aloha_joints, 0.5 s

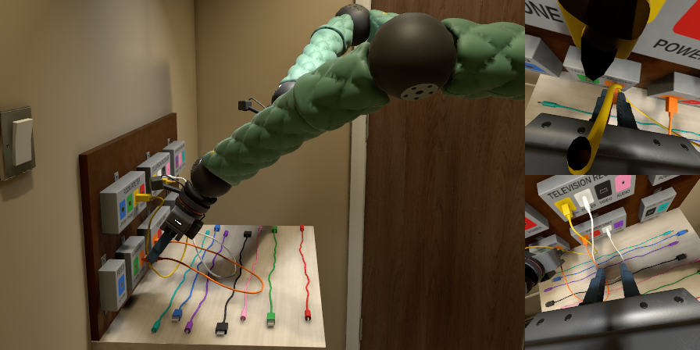R joints 107 27 -118 104 -120 67 -83, 869 -52 1036, 59 -10 -80, -17 -99 0, 27. L joints 97 25 -123 79 61 -43 75, 1028 129 900, 60 -1 -80, -2 -100 0, 16. Torso joints 716. Base. Camera 759 1258 1300, 4 -98 -20, -100 -4 0
[1.689, 0.435, -2.151, 1.378, 1.073, -0.744, 1.303, 0.14, 1.865, 0.473, -2.053, 1.821, -2.099, 1.173, -1.443, 0.24, 0.716, 0.000, 0.000, 0.000]

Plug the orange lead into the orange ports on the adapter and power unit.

[1.686, 0.415, -2.158, 1.331, 1.107, -0.724, 1.270, 0.00, 1.863, 0.471, -2.053, 1.815, -2.098, 1.170, -1.446, 0.24, 0.717, 0.000, 0.000, 0.000]
